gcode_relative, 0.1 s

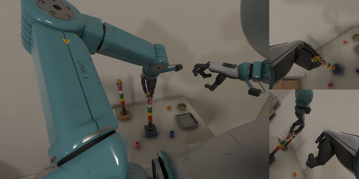R 488 -76 332, 44 43 -79, 56 56 61, 30, tips 16 16 107, 16 78 108, 6 43 74. L 524 132 285, -1 0 -100, -97 -26 1, 17, tips 15 -29 124, 24 -62 125, 6 -61 125. Base. Camera 23 213 635, 84 -3 -55, -9 -99 -9

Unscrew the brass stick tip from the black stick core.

T1 G91 G1 X0.0 Y0.0 Z0.0 A0.0 B0.0 C0.0 S30.5
T2 G91 G1 X0.3 Y-0.6 Z0.5 A0.5 B-0.1 C12.1 S2.0
